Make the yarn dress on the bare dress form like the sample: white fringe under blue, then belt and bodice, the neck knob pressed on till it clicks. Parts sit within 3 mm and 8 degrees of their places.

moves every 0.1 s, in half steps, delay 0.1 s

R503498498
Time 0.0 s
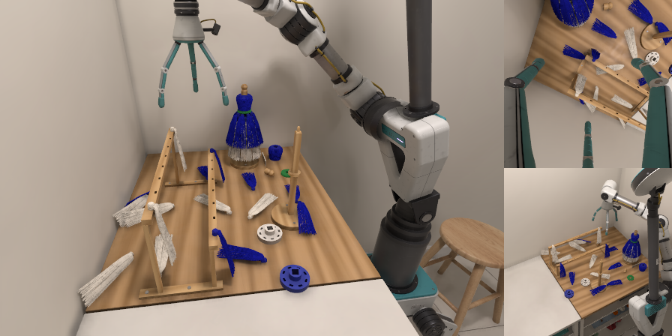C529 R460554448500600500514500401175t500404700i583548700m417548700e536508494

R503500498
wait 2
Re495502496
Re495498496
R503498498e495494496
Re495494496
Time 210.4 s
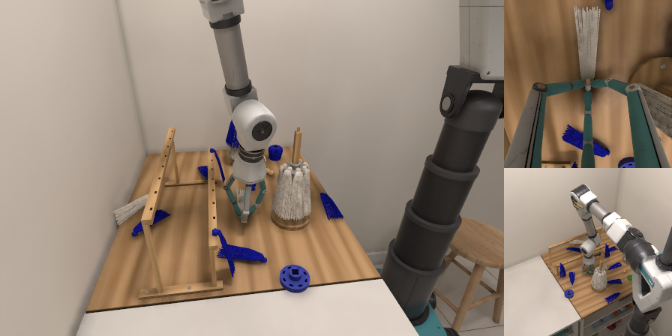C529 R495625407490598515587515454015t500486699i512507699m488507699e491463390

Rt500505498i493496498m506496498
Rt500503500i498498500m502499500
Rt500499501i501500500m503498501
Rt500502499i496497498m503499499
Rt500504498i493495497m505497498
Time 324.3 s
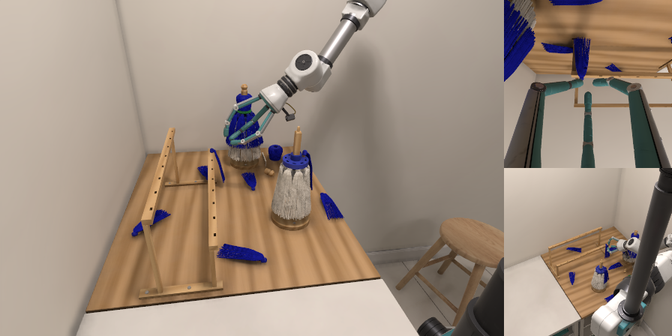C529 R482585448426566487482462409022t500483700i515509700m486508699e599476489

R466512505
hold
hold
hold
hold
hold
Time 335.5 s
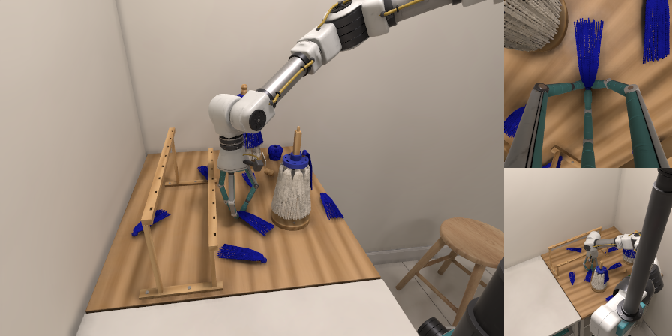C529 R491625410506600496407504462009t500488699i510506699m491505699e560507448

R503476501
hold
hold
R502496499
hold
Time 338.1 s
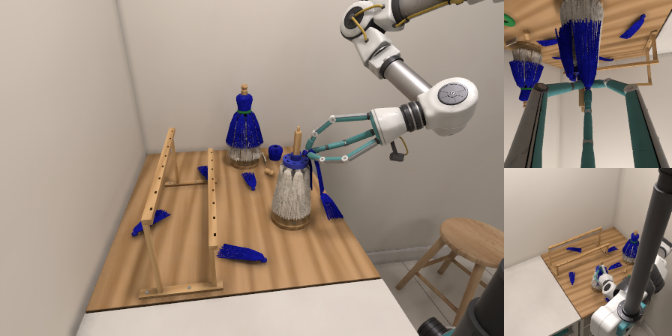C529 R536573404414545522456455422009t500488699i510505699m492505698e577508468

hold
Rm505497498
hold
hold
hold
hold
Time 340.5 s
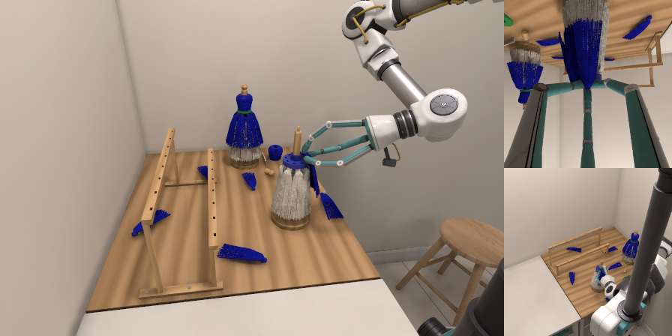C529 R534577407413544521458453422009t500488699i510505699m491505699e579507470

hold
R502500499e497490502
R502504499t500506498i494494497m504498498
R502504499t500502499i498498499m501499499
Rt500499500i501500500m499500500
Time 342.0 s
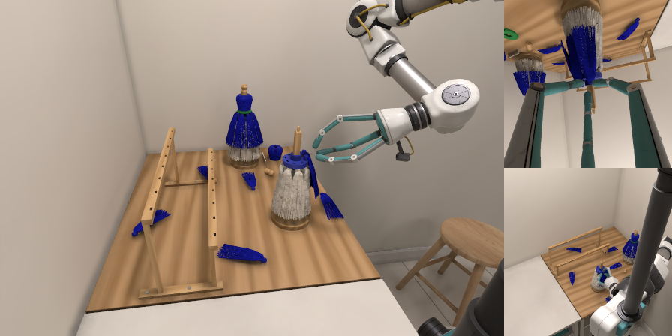C529 R543575409414549511456439434020t500483699i514508699m486508699e587501478

R523502561410508487500
R516510560413508480500
R514520561417510471500
R516530560425514462500
R516544557439520449500
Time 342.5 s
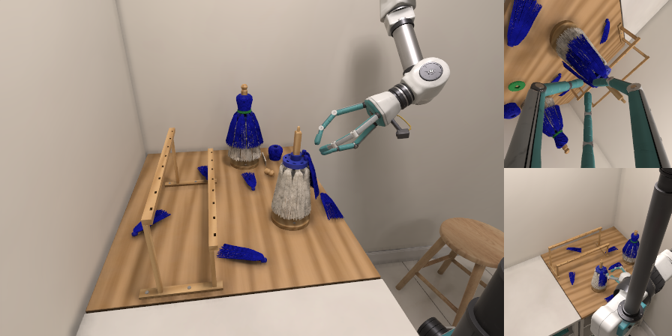C529 R546578418420559487445420476022t500483700i515509700m485508699e602476491

R515556551456522438500
R511560544469524433500
R509556536477524435500
R507550528483522441500
R507546524488522447500
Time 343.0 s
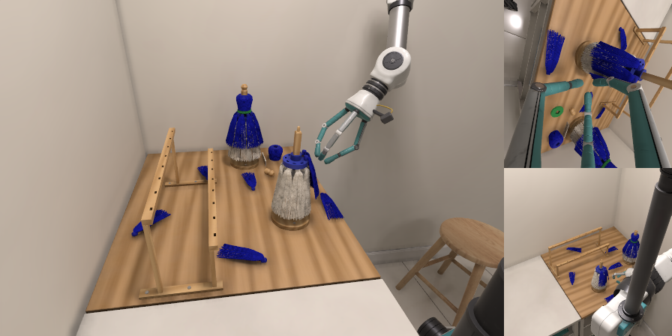C529 R550592428449584479414450508022t500483700i515509700m485508699e612460493

R505542520491520452500
R505540518494518457500
R504540516496516461500
R504540516497516463500
R504540516500516463500
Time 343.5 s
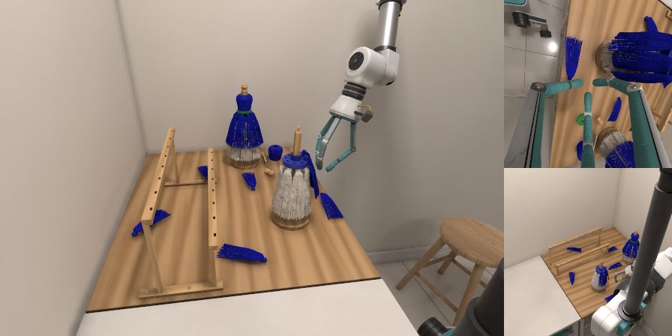C529 R552600432471594480405475520022t500483700i515509700m485509699e606459491

R504542516501516465500
R506546515501516465500
R507552512501516465500
R509558508502516467500
R510560506502514471500
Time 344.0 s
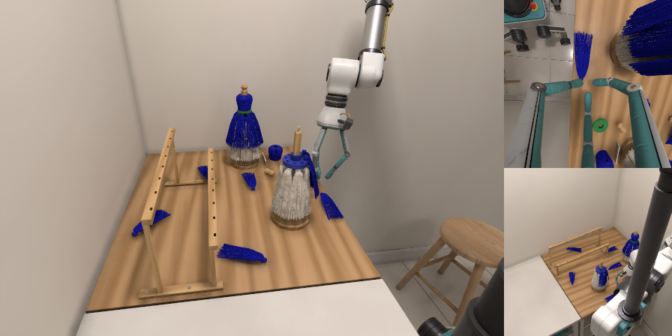C529 R554611436494598482405500531022t500483700i515509700m485509699e597466488

R510546501502510478500
hold
hold
hold
hold
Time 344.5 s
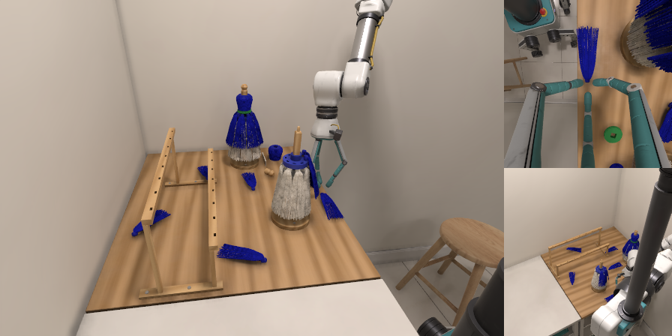C529 R555617437503598483407509535022t500483700i515509700m485509699e596473488

hold
R504512495
R507526492501500502500
R506536490
R507536492
R503530494
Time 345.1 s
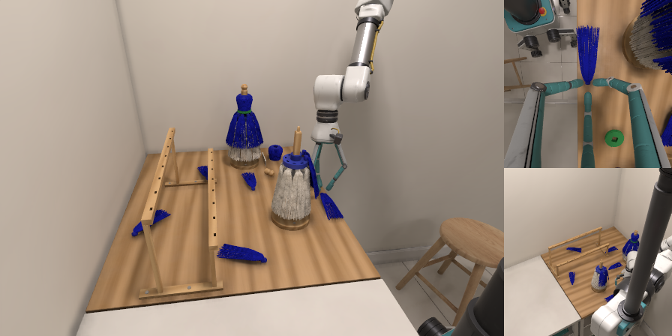C529 R555620436503598483407509535022t500483700i515509700m485509699e596477488

R504522495t500503500i497499500m502499500
R504514495t500504498i494497498m505497498
R502508496t500502500i498499500m502499500
R503504498
Ri500499500
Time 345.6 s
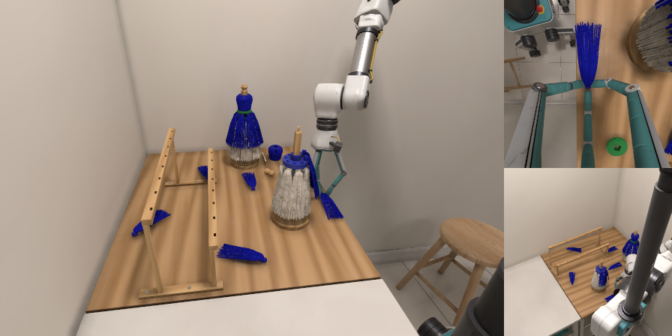C529 R556625435502599483407508535014t500486699i511507699m489507698e596482488

Rt500505498i493496497m505497498
Rt500509496i487493495m511494496
Rt500510496i487492495m513493495
Rt500507498i491493497m508496498
R503496498t500505499i493494498m505497499
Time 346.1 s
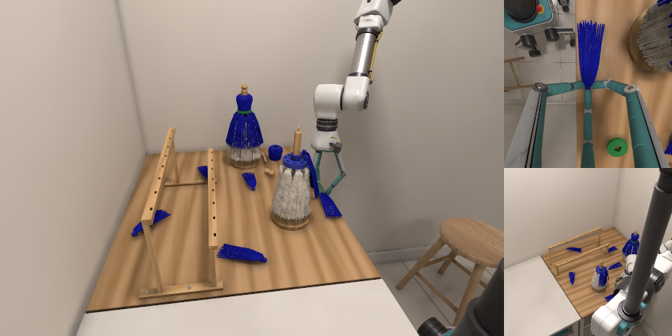C529 R556626435502599483407508535008t500489698i508506698m492504697e596483488

R503490498
R502482499i493493497
R502464503
R501450506
R501456506
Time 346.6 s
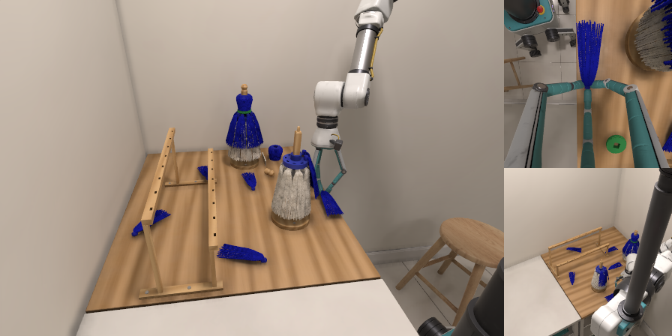C529 R556622436502599483407508535008t500488699i509505699m492504698e596480488

hold
hold
hold
R503496498
hold
Ri494492497m506498498
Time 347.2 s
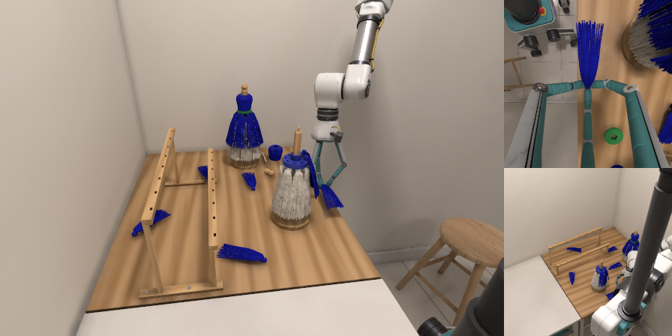C529 R555618436502599483407508535008t500488699i509505699m492504698e596475488

hold
R505478504501506497500
R505442513502516495500
R505398525501528490500e511400499
R505360534501540486500e518362492
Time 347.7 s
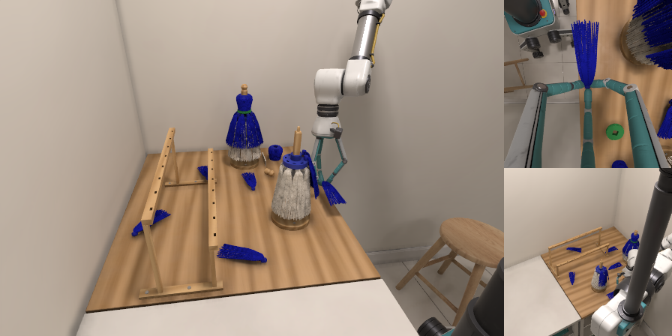C529 R556611438504599483410510541008t500488699i510504699m493504698e596467488

R502338536502550483500i492493496m504497498
R495328535503558480500
R480328525504564479500t500507498i490492495m506496497
R463332516507572475500t500508497i489491495m507496497
R445336504509580474500t500509497m508495497
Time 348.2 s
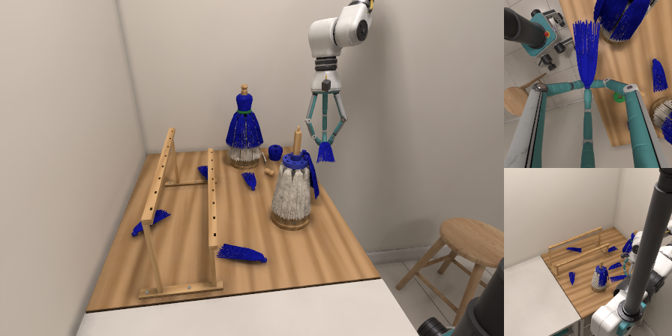C529 R554583445508598483430518569008t500487699i509504699m493504698e601444485

R428338495512588472500
R421346487512588472500
R422358484513584474500t500507498i491492496m505497498
R439390486511566480500t500506498i492493496m503498498
R465432490507542489500i493493497m502498499
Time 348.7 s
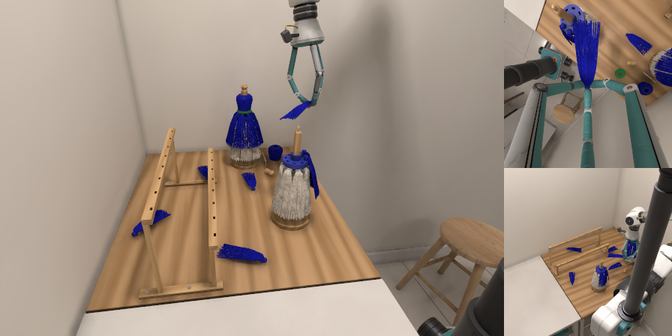C529 R540553444516597484483518597008t500487699i509504699m493503698e604435483

hold
hold
R502494499
hold
hold
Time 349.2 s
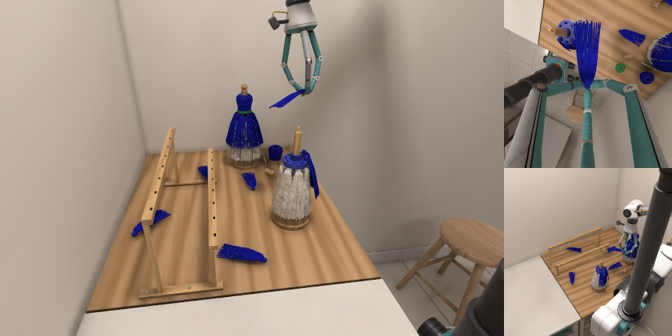C529 R536547443517597485497516599008t500487699i509504699m492504698e602435482

B500500502
B500499508
B499497518
B499496528
B499495537
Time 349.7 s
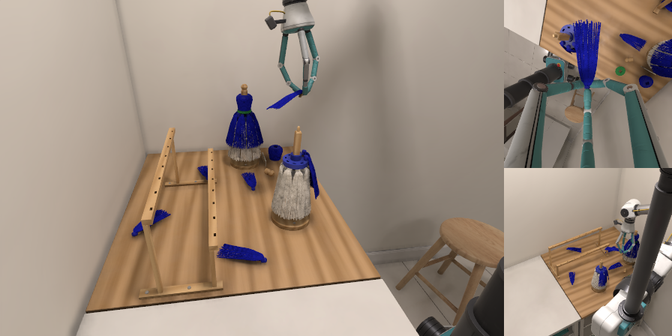C529 R533547439518597485493516598008t500487699i509504699m492504698e599435481

B499493545
B498492554
B498491561
R503498498 B498491567
B499490572
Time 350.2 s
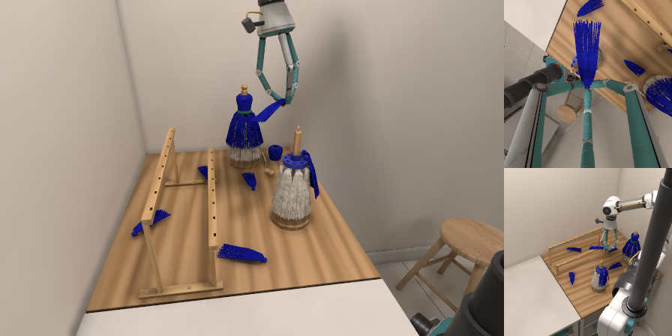C529 R519547418520597489474516595008t500487699i509504699m492504698e577435472

Ri492492496m502498499 B499489577
B498488581
B498488583
B498488583
B498488583
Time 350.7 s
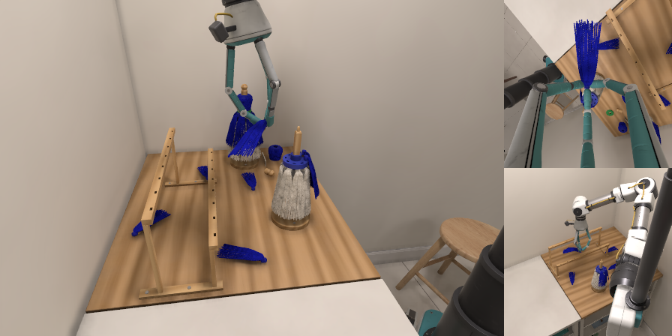C529 R505547375523597496445516582008t500487699i509504699m492504698e540435443

B498488582
B498489579
B498489575
B498490571
B499491565
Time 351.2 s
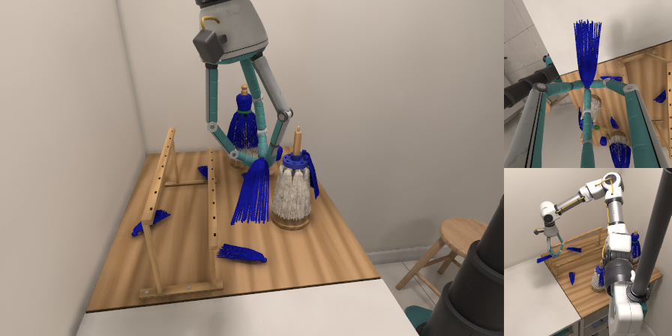C529 R504547339523597502426516565008t500487699i509504699m492504698e522435417

B499492559
B499493551
B498494543
B499495534
B499496525
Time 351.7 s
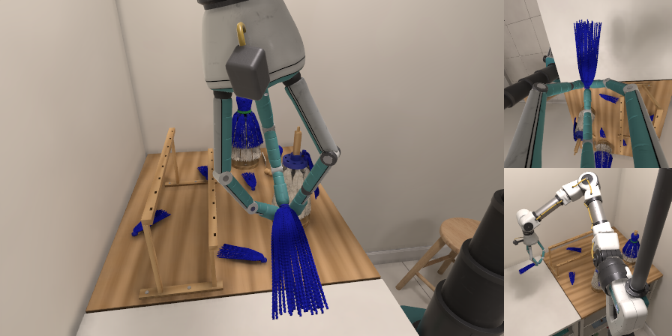C529 R509547313522597507415516550008t500487699i509504699m492503698e512435391

B500498515
B498499506
B491496503
B479491506
B466485510
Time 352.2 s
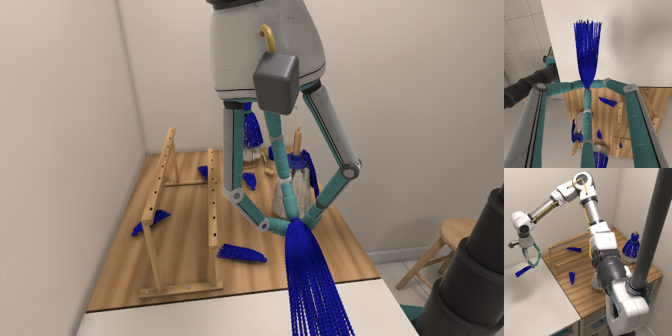C529 R511547309522597508413516546008t500487699i509504699m492503698e510435386

B455480513
B447476516
B445475517
B447476516
B453480514
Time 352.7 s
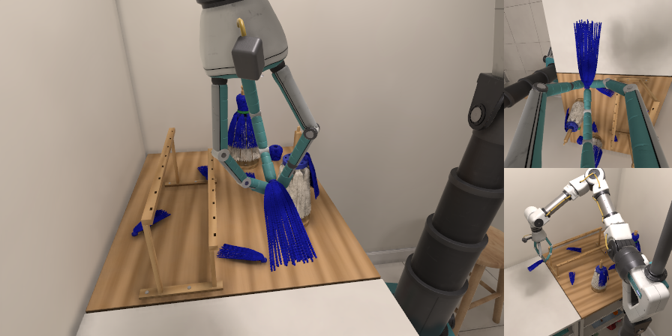C529 R505547329522597508410516541008t500487699i509504699m492503698e501435403

B462485511
B474490507
B488496503
hold
hold
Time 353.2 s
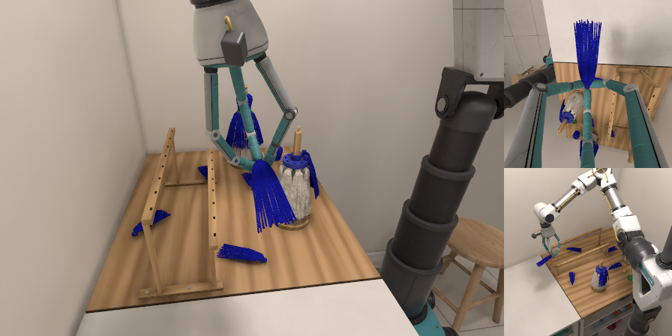C529 R502547341521597509409517538008t500487699i509504699m492503698e495434416

hold
hold
hold
hold
hold
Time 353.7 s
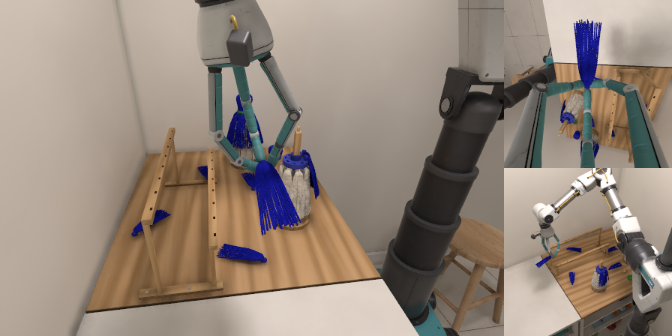C529 R503547340521597509409516539008t500487699i509504699m492503698e496435416

hold
hold
hold
R508508530509514492500
R511520560519530485500
R517534594533546477500
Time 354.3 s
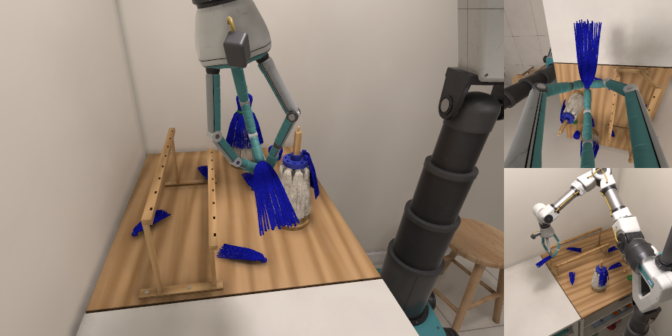C529 R503548342523597511411517542008t500487699i509504699m492503698e495435417

R520542615542556474500
R522546628550562471500
R525550633558562472500
R525552638563562473500i492493496
R528554638567558476500t501507498m503497499
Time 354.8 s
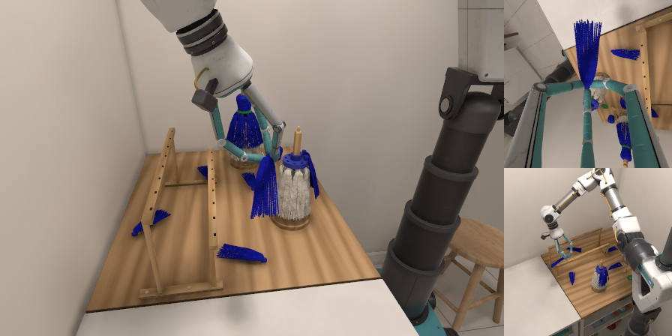C529 R507555363544587524434514573008t500487699i509504699m492503698e495435417

R529556640571554478500m502498499
R533560640572550480500i492492496m503497499
R539564637571544483500i493493496m502498499
R543568628566538486500
R540560604550526490500
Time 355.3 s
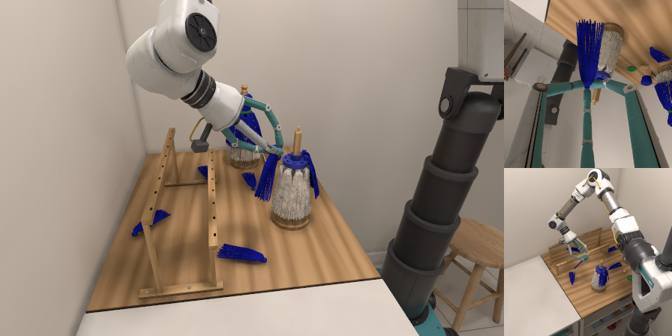C529 R515567393569561539468477592008t500487699i508504698m492503698e491448412

R534546573534516495500
R524526542520508498500
R515512519
hold
hold
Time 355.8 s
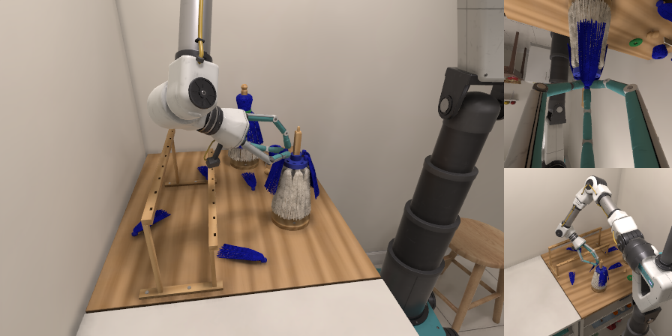C529 R520573405575550543476460588008t500487699i508505698m491503698e489455411

hold
R508502502496498500500
R510506501493498499500
R510508501
R507508501
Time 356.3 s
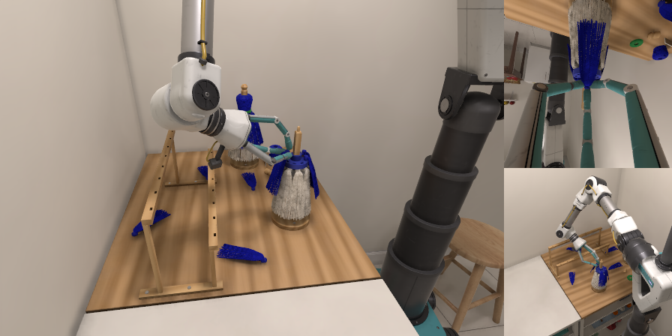C529 R521574405575550543475461589008t500487699i508505698m491503698e489455411

R505508502
R504510502
Ri494492497m503499499
hold
hold
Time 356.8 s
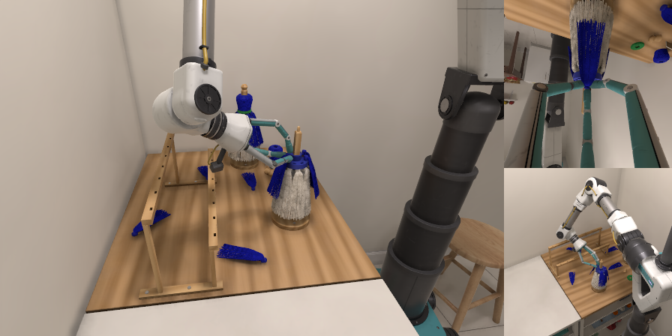C529 R522576406575551542475462589008t500487699i509504698m492503698e489457411

hold
R503502501
R503504501
R503506501
Rt500505499i495494498
Rt500502500i498498500m501500500
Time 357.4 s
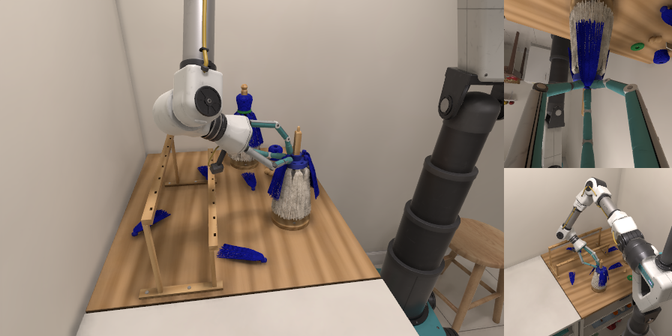C529 R522577405575551542475462589008t500487699i509504698m492504698e489458411

R501496502t500499500i501500500m499500500
R497492499i501500500m499501500
R491488496t500498499i502501499m498501500
R482484489t500498500m497501500
R471476485497498499500t500498500m498501500
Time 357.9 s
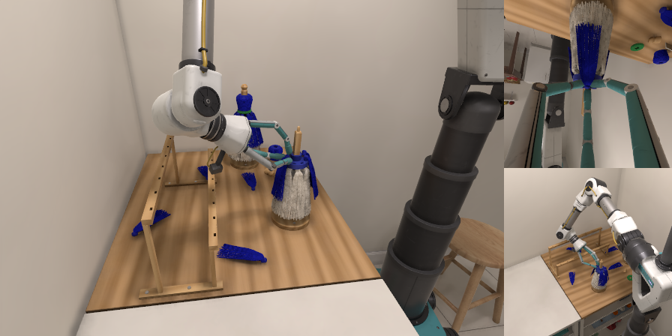C529 R520577405575551542475462589013t500485699i511506698m490505698e489457411

R446470478480488497500i501501500m498501500
R421464474459474493500i503502501m498502501
R407466474439458491500m497503501
R403468479427446489500
R405474483420438488500t500499501i501501501
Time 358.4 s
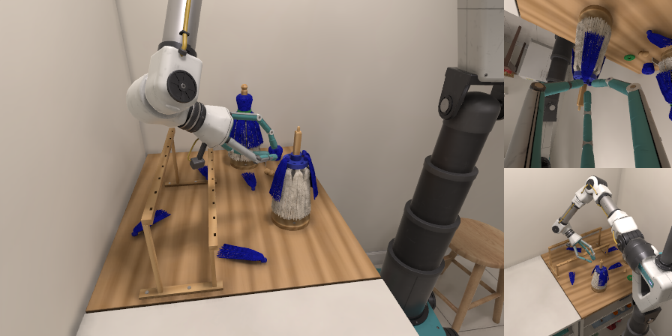C529 R509572400572555541464479591018t500483699i514507699m487507699e489455412

R410478487420432488500m499501501
R413482489422428489500i501501500
R414482491423424491500
R417484492426420491500
R417484492429418492500
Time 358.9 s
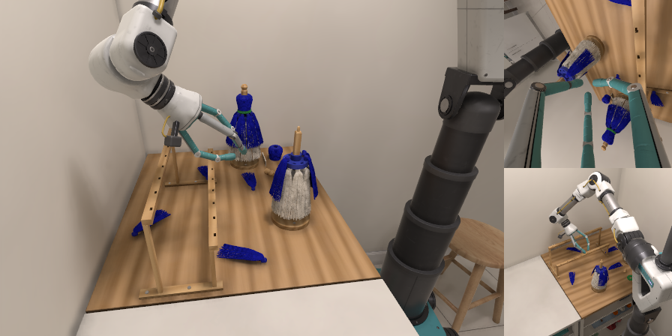C529 R490569397560571537428527564022t500482700i515509699m485509700e490449415

R419486491434416494500
R419486491437412494500
R417486492441410497500
R417486492443408498500
R417488492449406499500
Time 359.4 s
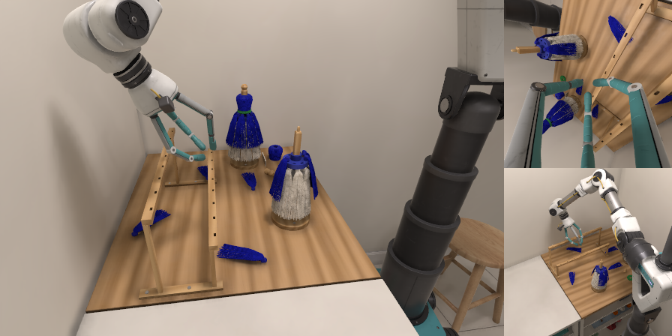C529 R472568394544584531412547498022t500482700i515509699m485509700e492445420

R419490491452404500500
R422492492457402501500
R422494492460400502500
R422500492464398505500
R422508492466396505500
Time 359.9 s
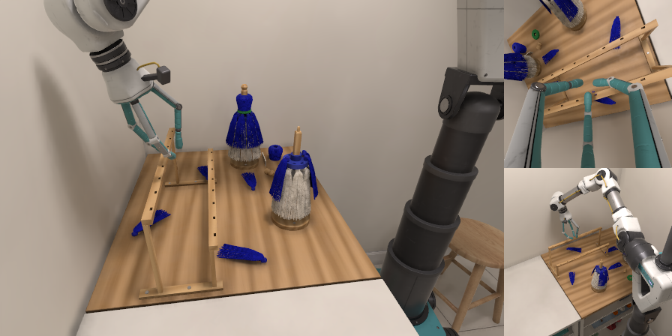C529 R454567391526593525436536432022t500482700i515509699m485509700e492445424

R423518491472396507500
R427530493474394508500
R430548494480394509500
R434568494483394510500
R441594494487402510500
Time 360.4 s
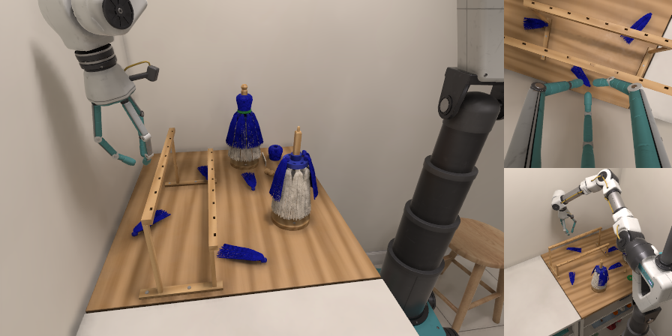C529 R437572389508598517498517402022t500482700i515509699m485509700e492448427

R450614494491414508500
R463622496494434506500
R478622498496454505500
R491622500498472504500
R500622504498484501500
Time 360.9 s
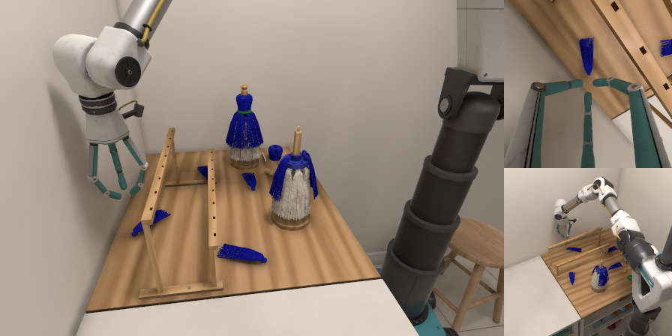C529 R426594387496599511549512414022t500482700i515509699m485509700e488462422

R503612505
R503594505
R503560505500500500500
hold
hold
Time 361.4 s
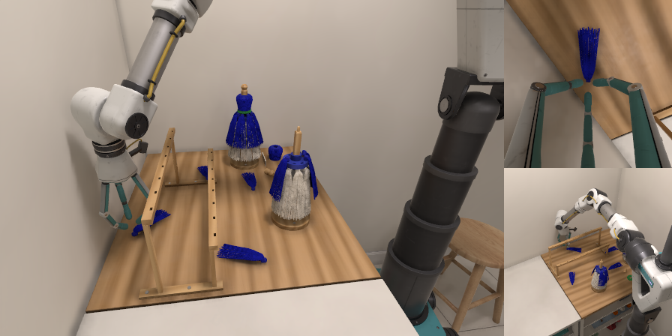C529 R426616388496599510555511417022t500482700i515509699m485509700e487478414

hold
hold
hold
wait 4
R501510502
R499524503498498501500
